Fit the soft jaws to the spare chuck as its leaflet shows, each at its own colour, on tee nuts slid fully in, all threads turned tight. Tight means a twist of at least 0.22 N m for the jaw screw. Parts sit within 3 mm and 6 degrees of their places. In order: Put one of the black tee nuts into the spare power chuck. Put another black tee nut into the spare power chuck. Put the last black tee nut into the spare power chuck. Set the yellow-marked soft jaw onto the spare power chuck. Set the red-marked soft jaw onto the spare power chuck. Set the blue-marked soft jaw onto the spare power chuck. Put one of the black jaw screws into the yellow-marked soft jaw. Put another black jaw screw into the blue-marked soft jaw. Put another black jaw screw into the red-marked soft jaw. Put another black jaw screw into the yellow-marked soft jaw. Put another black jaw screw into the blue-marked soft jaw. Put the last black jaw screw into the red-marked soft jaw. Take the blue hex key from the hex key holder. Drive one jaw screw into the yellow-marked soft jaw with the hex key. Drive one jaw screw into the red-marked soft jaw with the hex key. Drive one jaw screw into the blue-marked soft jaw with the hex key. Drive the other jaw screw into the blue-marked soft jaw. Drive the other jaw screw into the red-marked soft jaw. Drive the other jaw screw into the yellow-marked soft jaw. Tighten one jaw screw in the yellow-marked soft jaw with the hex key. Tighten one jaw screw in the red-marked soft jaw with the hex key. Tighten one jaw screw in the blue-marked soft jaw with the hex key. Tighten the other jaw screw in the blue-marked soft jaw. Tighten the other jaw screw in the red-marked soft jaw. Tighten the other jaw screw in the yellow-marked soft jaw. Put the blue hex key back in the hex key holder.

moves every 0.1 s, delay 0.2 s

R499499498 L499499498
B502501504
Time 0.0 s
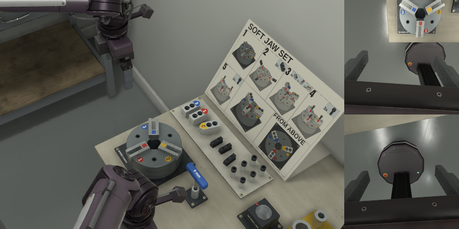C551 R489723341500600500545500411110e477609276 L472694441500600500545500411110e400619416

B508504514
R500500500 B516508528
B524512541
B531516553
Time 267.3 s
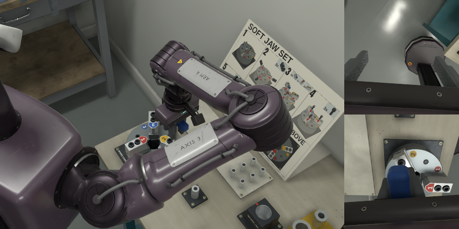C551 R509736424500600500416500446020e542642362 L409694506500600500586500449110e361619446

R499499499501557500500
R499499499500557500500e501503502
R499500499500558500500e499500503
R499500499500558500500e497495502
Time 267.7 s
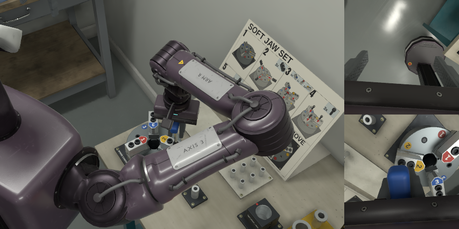C551 R509736424500600500405500530020e544646362 L409694506500600500586500449110e361619446

R499499499500557500500e498496502
R499499499500557500500
R500499499500557500500e500502502
R500499499501557501500e497496501
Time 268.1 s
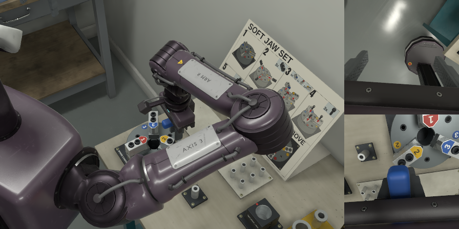C551 R509737424500600500463500593020e543644362 L409694506500600500586500449110e361619446

R499499499501557500500
R499499499500558500500e501505503
R500499499500558501500e498498502
R500499499500557501500e498497502
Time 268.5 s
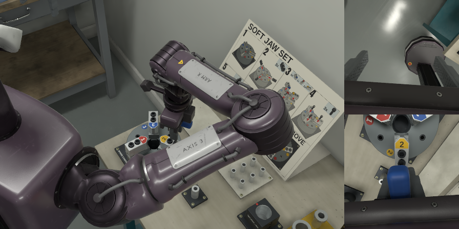C551 R509737424500600500549499587020e543645362 L409694506500600500586500449110e361619446

R499499499500557500500
R499499499500553500500e502506502
R500496499500532500500
R499494499500505501500e496491500
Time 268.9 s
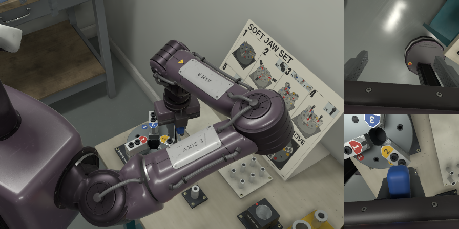C551 R509737424500600500598500518020e543645363 L409694506500600500586500449110e361619447

R499493499500477500500e494485499
R499494498501456500500e493487500
R499496498500448500500e494490501
R500497499500447500500e497495502
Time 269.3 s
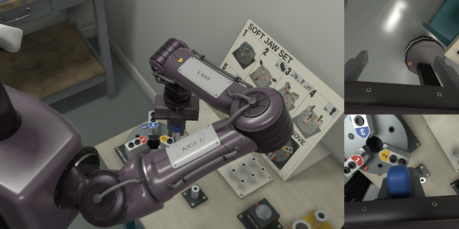C551 R509735424500600500600500506020e542642362 L409694506500600500586500449110e361619446

R500498500500447500500
R499499500500447500500
R498499499500447500500
R497499499501446500500e493492503
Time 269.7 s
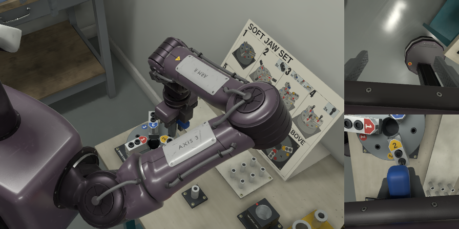C551 R508734424500600500565500576020e541639362 L409694506500600500586500449110e361619447

R497499500501446500500
R497498500500447500500
R497499500500447500500e498499505
R497500500501447500500
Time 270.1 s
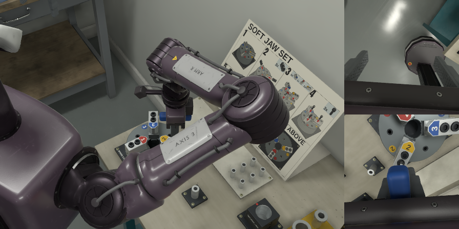C551 R507734425500600500487500599020e539636362 L409694506500600500586500449110e361619446

R498500500501447500500
R497499500500446500500e499502505
R497499500500446500500
R497499500500447500500
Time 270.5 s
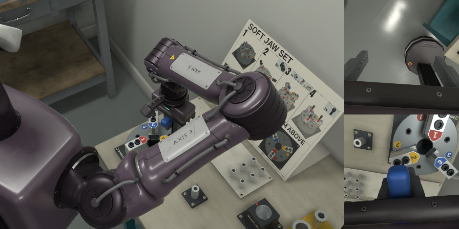C551 R506734425500600500419500559020e538635363 L409694506500600500586500449110e361619447

R498499500500447500500
R498499500500446500500e500502504
R498499500501446500500
R499499500500447500500
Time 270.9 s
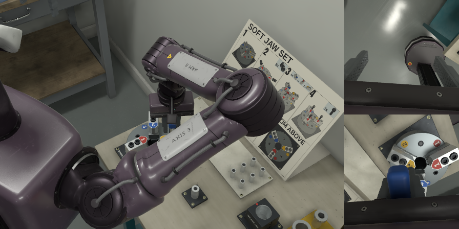C551 R505734426500600500402500480020e536634364 L409694506500600500586500449110e361619446

R499499499500447500500
R499499499500447500500e501503503
R500500499500446500500
R500502499500446500500
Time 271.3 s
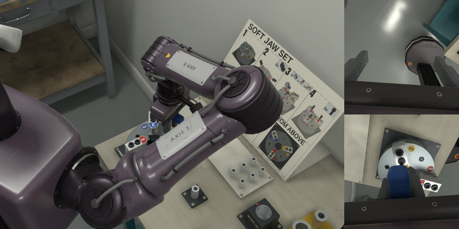C551 R504734426500600500448500414020e536633365 L409694506500600500586500449110e361619446

R500503499500447500500
R500503499500451500500
R499504499500469500500
R500505498
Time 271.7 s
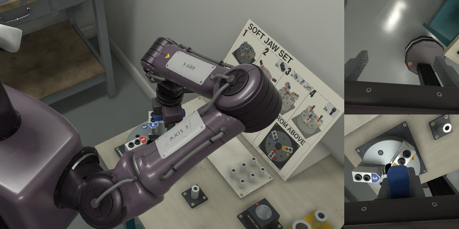C551 R505735427500600500528500404020e535633366 L409694506500600500586500449110e361619447

R500503499
hold
hold
R500499498501500500500
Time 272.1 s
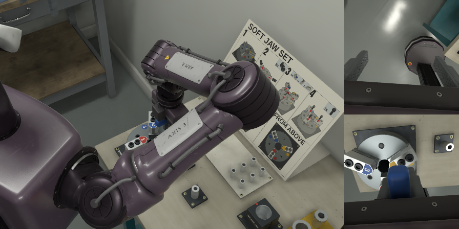C551 R505737427500600500553500415020e534632367 L409694506500600500586500449110e361619447

hold
hold
R500499499500523500500
R500499499500546500500
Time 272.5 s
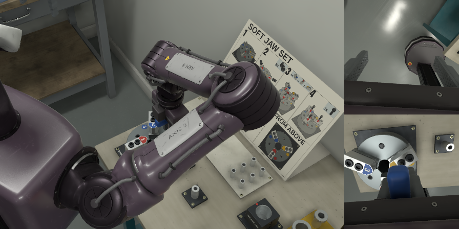C551 R505737427500600500553500415020e535632366 L409694506500600500586500449110e361619447

R499500499500553501500
R499499499500553501500
R499499498500553500500e504508502
R499499498500553500500
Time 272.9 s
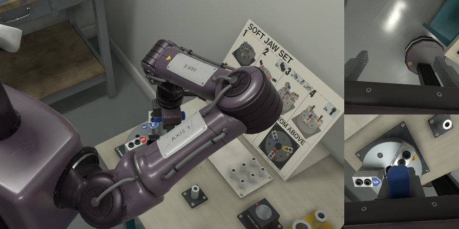C551 R505737427500600500500500400020e537636366 L409694506500600500586500449110e361619447

R499499499501553500500
R499499499501554500500e504508501
R499499499500554500500
R499499499500554501500
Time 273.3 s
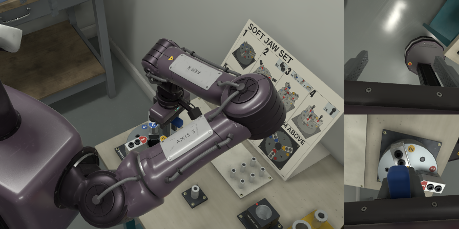C551 R504737427500600500427500431020e539640366 L409694506500600500586500449110e361619446

R499499499500554501500
R499499499500554500500e502506502
R499499499500554500500
R499499499500554500500e499498502
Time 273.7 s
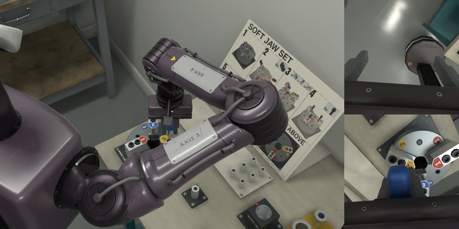C551 R504737427500600500400500508020e541644366 L409694506500600500586500449110e361619446

R499499499500553500500e498496502
R499499499500553500500
R499499499500554500500e501504502
R499499499501554500500e498496501
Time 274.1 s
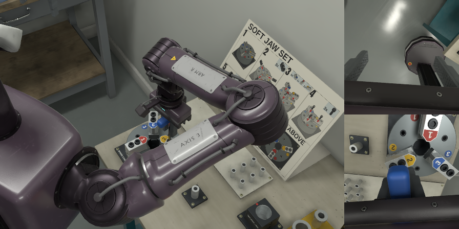C551 R504737427500600500438500579020e541644367 L409694506500600500586500449110e361619446

R499499499501554500500
R499499499500554501500e501505502
R499499499500553501500e497497502
R499499499500552501500
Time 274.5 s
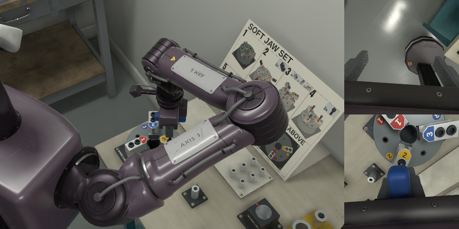C551 R504737427501600500517500599020e542644367 L409694506500600500586500449110e361619447

R499499499500544500500e500502502
R500499499500534500500
R500499499500525500500
R500499498500519500500
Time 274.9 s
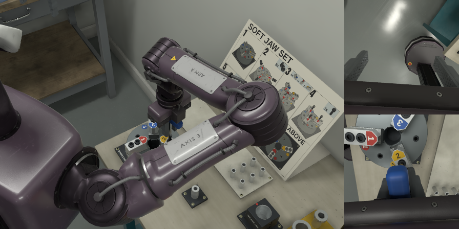C551 R504737427500600500579500561021e541644367 L409694506500600500586500449110e361619446

R500499498500515500500
R500499498500513500500
R500499498501512500500e499498500
R500500498501512500500e497494501
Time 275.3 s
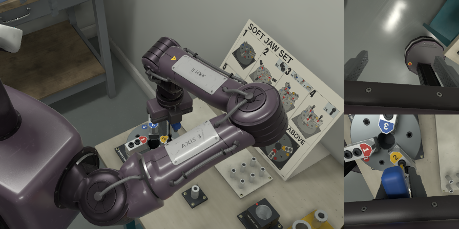C551 R504737427500600500593500537023e542645367 L409694506500600500586500449110e361619446

R499500498500511500500
R499500498500510500500e497496502
hold
hold
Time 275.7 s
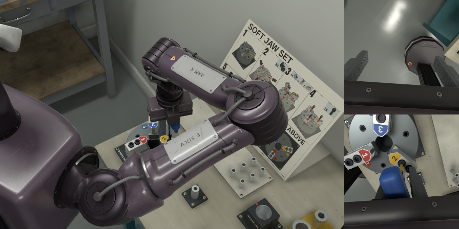C551 R504737427500600500597500523025e541644367 L409694506500600500586500449110e361619446

hold
hold
R500499498500502500500
hold
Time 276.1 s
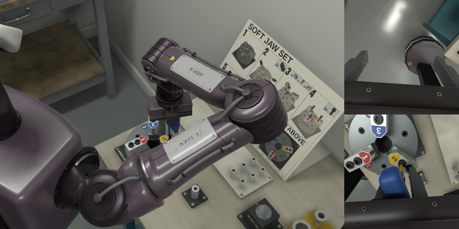C551 R504737427500600500598500519025e541643367 L409694506500600500586500449110e361619446

hold
hold
R500500498500485500500
R500499498500470500500
R500496499500477500500
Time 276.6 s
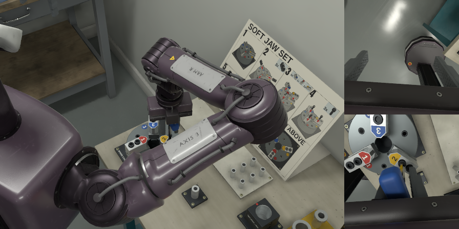C551 R504737427500600500598500518025e541643367 L409694506500600500586500449110e361619446

R499493499500487501500
R499493499500475500500e496492499
R499495498500457500500e494489500
R498495498500449500500e494489501
